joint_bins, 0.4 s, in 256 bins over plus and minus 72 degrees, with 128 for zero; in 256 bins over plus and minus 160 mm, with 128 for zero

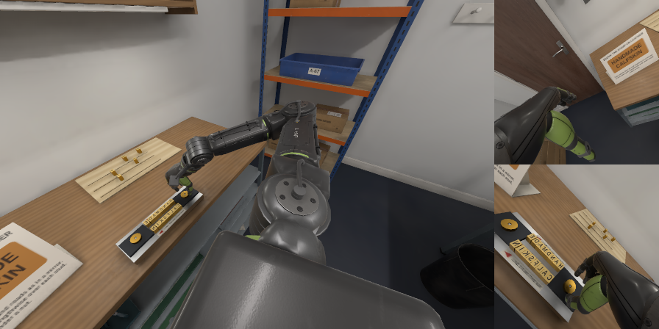R joints 98 90 -111 127 55 -51 48, 400 -357 63, -1 0 -100, 100 3 -1, 23, tips 15 20 124, 15 74 125, 6 43 74, -10 41 63, -22 40 57. L joints 96 81 -46 121 93 -104 39, 349 351 344, 0 0 -100, -100 0 0, 96, tips 15 12 123, 21 -106 124, 4 -106 125, -13 -107 122, -28 -104 102. Torso joints 363. Base. Head -70 42. Camera 49 -78 538, 25 -70 -67, -94 -34 0

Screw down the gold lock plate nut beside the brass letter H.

126 130 132 116 171 142 57 63 128 128 128 128 128 128 128 128 128 128 128 130 128 128 129 128 128 128 128 128 128 128 255 128 128 128 128 128 128 128 128 128 128 128 128 128 128 128 128 128 128 128 128 128
